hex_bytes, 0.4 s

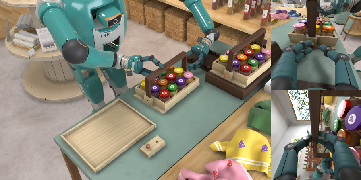R 44 770 1029, 91 -1 -42, -2 100 -6, 10, tips 0 -16 145, 12 12 146, -12 11 145. L 182 869 1177, -64 24 -73, -75 0 66, 20, tips 0 19 145, 12 -18 147, -12 -18 146. Base. Camera 1711, -5 65 76, 100 8 0

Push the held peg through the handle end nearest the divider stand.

800800800800800800FFF800800800800800800800800800828813868800800800D79800800800800800800800800800800800800
